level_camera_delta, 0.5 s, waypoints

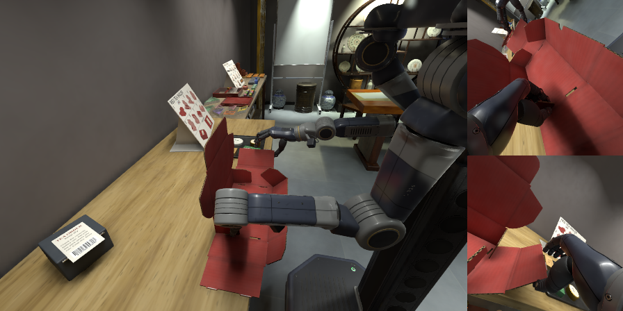R 110 410 755, -54 82 16, -79 -57 24, 63, tips 14 7 124, 21 85 125, 4 85 125, -13 86 122, -27 88 109. L -22 498 428, -22 97 5, -22 1 -98, 0, tips 17 -41 123, 23 -53 124, 3 -53 124, -12 -53 120, -27 -53 109. Base. Camera 1317, -2 49 87, 100 4 0

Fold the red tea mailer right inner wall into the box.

R480478452486500456497t501503501m500500500r500499500l499501500 L500512499499500498500t503469482i497518491m501508496r500501500l500500500 B500500500
